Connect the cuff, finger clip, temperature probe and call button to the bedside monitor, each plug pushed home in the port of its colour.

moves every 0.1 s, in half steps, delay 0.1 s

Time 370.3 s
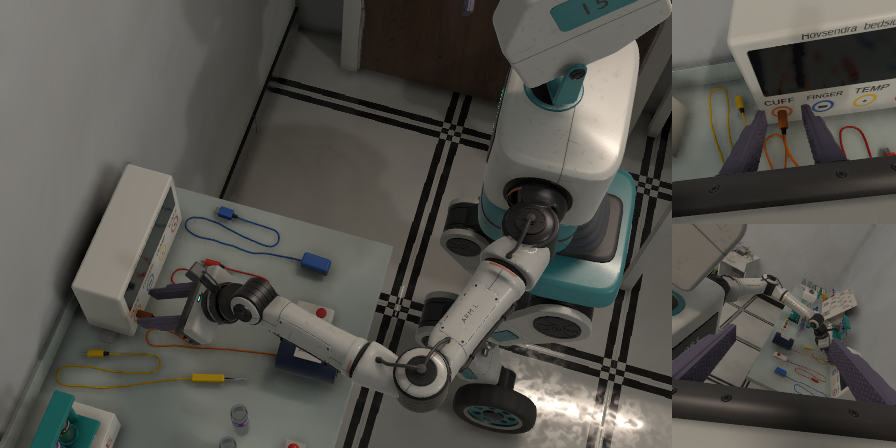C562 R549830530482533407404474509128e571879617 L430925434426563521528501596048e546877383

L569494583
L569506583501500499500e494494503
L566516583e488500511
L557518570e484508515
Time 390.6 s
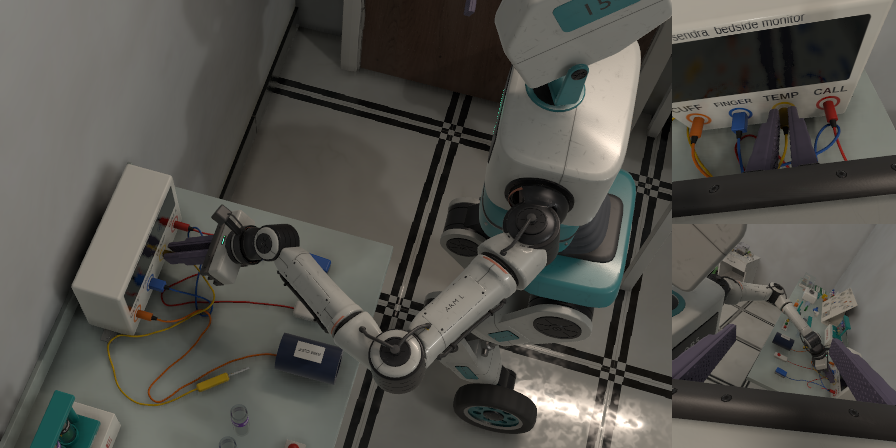C562 R550830530482533407404473509128e571879617 L436931463424561521527500596013e536881392

L489496502
L497496500
L500498500
L501500499
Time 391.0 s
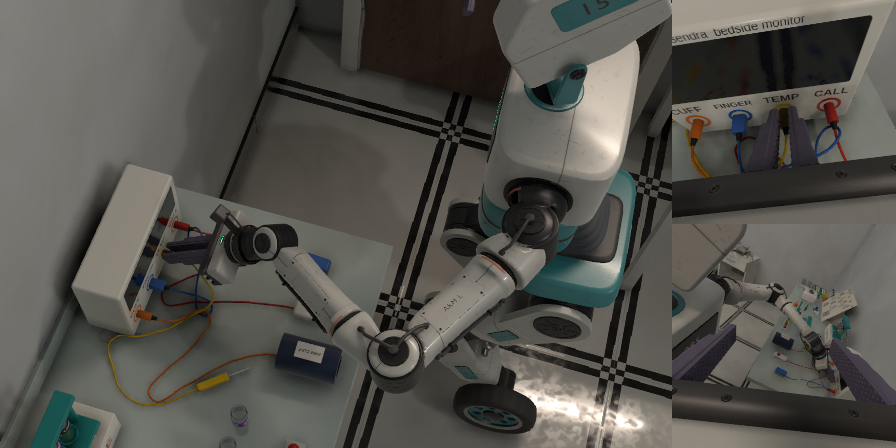C562 R549830530482533407404474509128e571879617 L435931463424561522527500596013e536881392

hold
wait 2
L501500499
L506500497
hold
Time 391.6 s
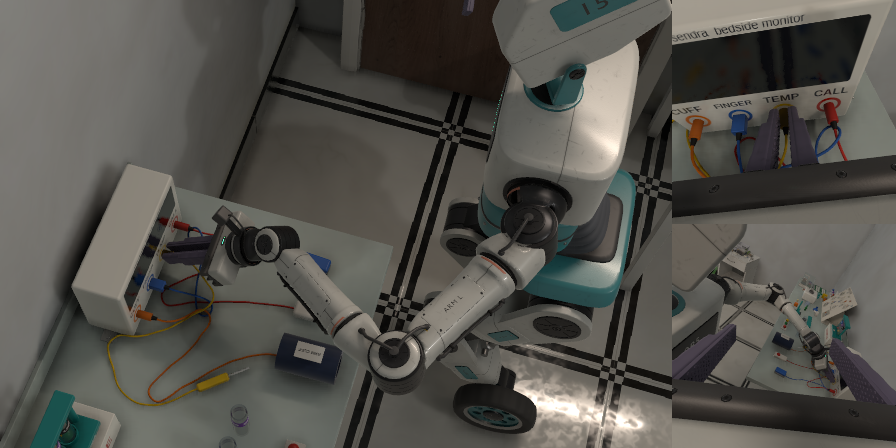C562 R549830530482533407404474509128e571879617 L435931463423560522527500596013e536882392

hold
hold
L506500497499500499533
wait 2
L506500497500498500500
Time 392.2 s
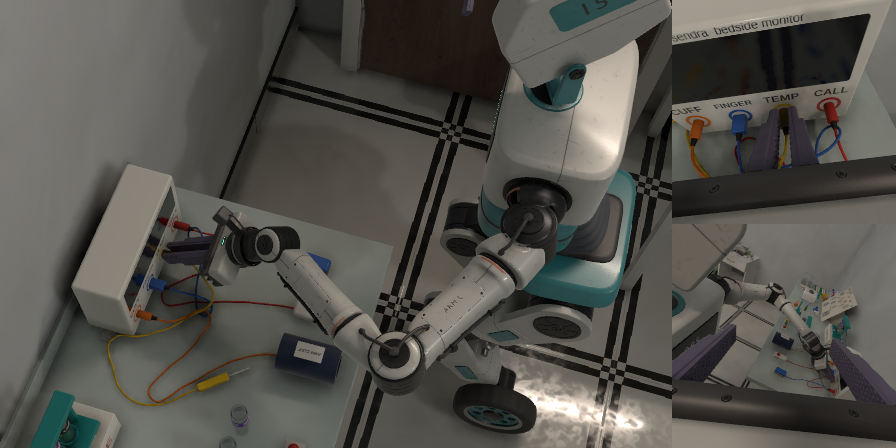C562 R549830530482533407404474509128e571879617 L435931463423559522527500596013e537882392

hold
hold
hold
hold
L504488499
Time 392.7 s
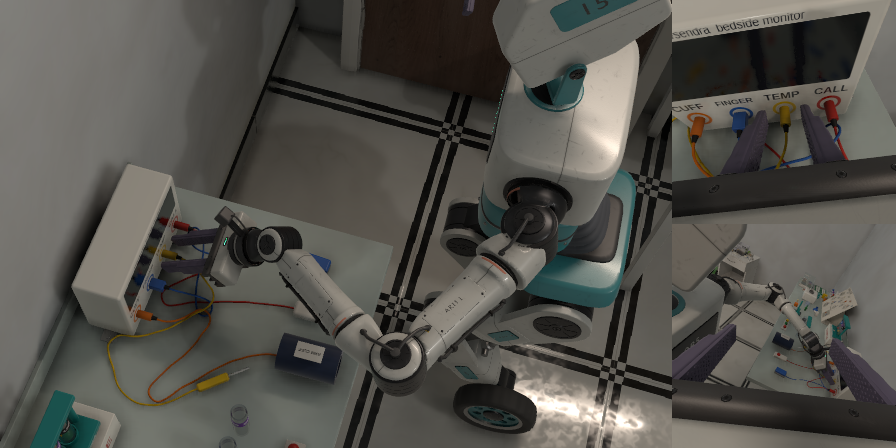C562 R549830530482533407404474509128e571879617 L436931463422559521526500596046e537882391

L514466495
L530444492499500499500e520470477
L547432487497502497500
L563432481497502494500
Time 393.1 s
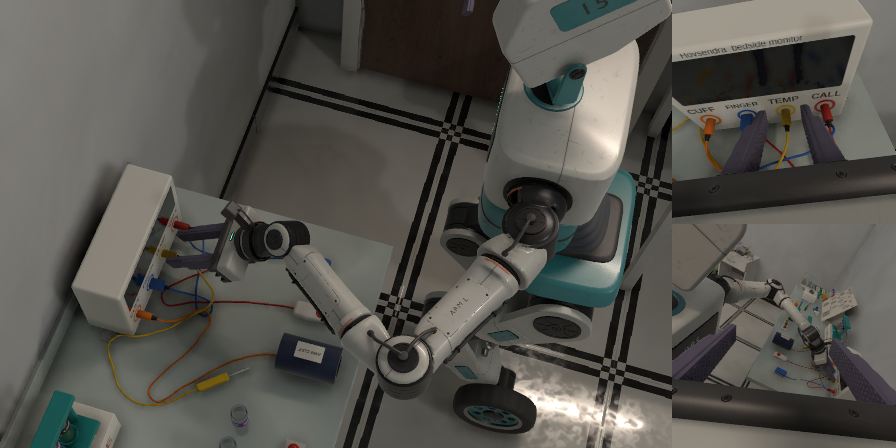C562 R549830530482533407404474509128e571879617 L441922461423560521527500596046e539879389

L575436479499502493500
L578438479499502493500
L575442479499502493500
L562452482497500494500
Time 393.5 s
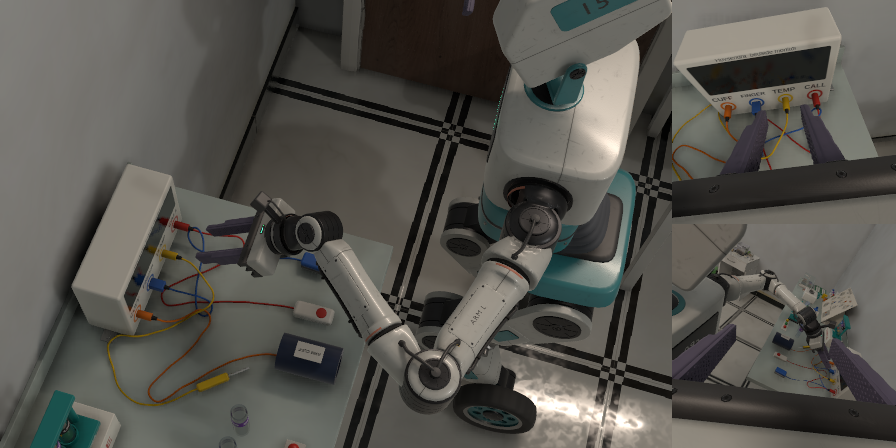C562 R549830530482533407404474509128e571879617 L455910457425563522528500596046e548873381

L545466487499500496500
L526480493
L510490496500500497500
hold
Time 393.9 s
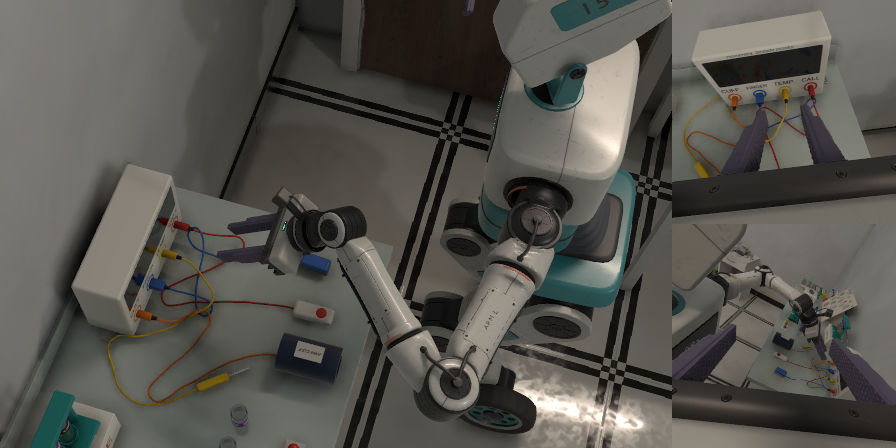C562 R549830530482533407404474509128e571879617 L465902454427565521528500596046e554872377

hold
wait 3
L499500501
hold
L499500501
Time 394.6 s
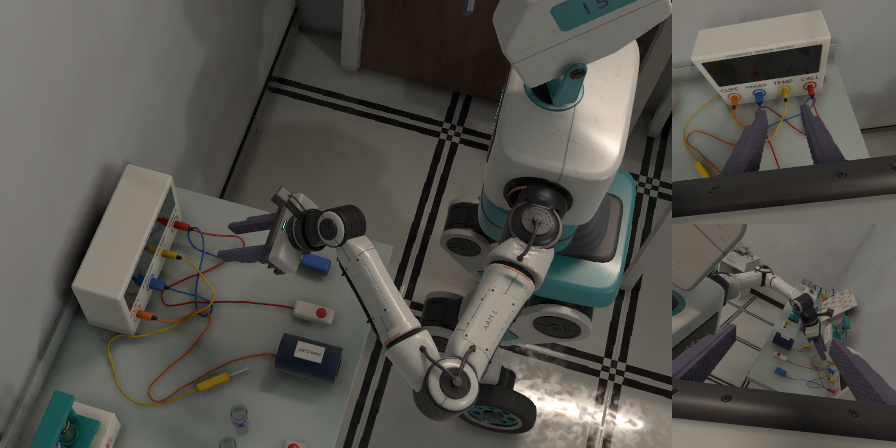C562 R549830530482533407404474509128e571879617 L465901454428566521528500596046e554871378

hold
hold
hold
hold
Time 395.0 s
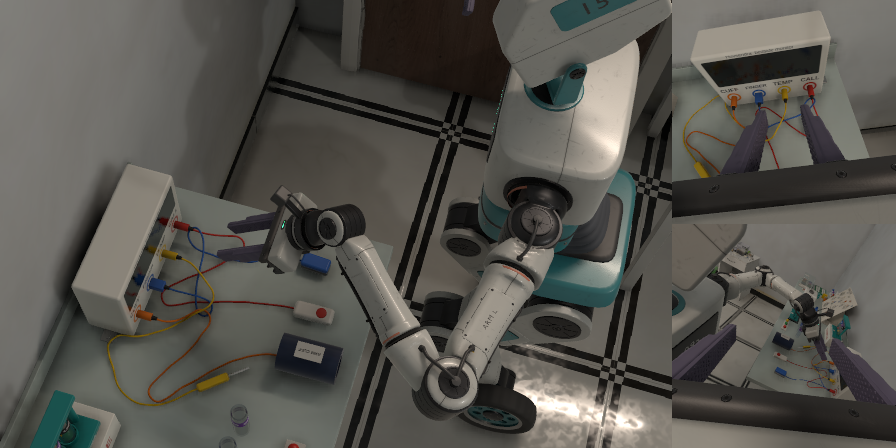C562 R549830530482533407404474509128e571879617 L465901454428566521528500596046e553871378

hold
hold
hold
hold
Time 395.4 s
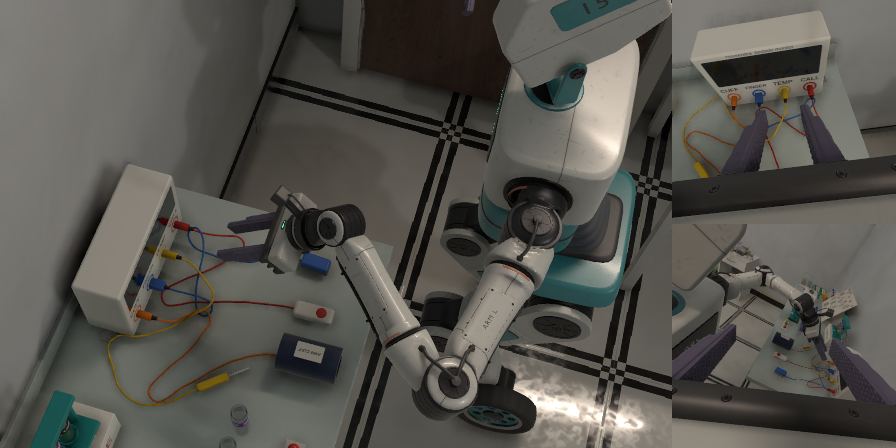C562 R549830530482533407404474509128e571879617 L465901454428566521528500596046e553871378

done
